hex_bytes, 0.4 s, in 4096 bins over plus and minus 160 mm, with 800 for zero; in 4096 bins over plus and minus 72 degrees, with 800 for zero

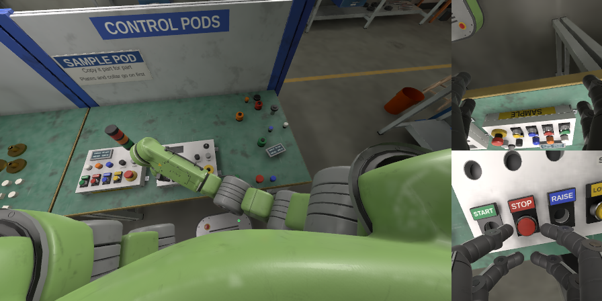R -252 683 224, 0 100 0, 100 0 -4, 31, tips 19 -23 146, 18 24 146, -18 12 143, -18 -12 143. L -585 647 -47, 3 95 32, -99 0 10, 126, tips 18 74 147, 18 -74 147, -18 -74 147, -18 74 147. Base. Head -10 62. Camera 771, 0 88 47, 100 0 0

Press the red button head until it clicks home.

7FE8057CC800800800C4A80080080080080080080084D81E8007AF81C800800800800800800000800800800800800800800800800800800800800800800800800
